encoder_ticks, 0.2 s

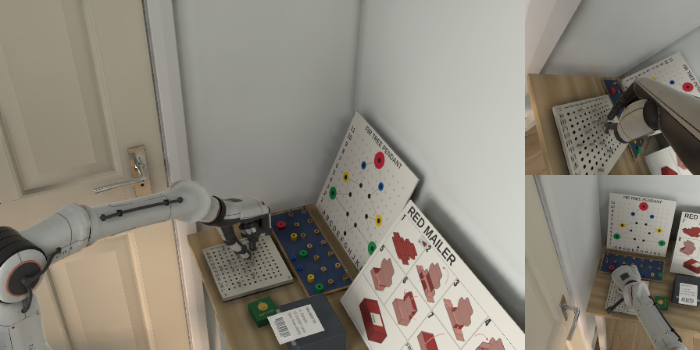R joints 3 -1 114 -25 28 -4, 644 -57 53, 10 -24 -97, 99 5 9, 0, tips 21 51 177, 23 80 178, 9 63 92, -14 59 82, -31 58 74. Torso joints 278. Base. Camera -246 -789 1169, 63 48 -61, 60 -80 -2
2083,2037,3345,1765,2367,2004,0,21,51,177,23,80,178,9,63,92,-14,59,82,-31,58,74,278,0,0,2048

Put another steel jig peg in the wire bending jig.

2088,2048,3311,1806,2387,1938,2,21,49,177,22,83,178,9,64,98,-14,59,87,-30,54,78,278,0,0,2048
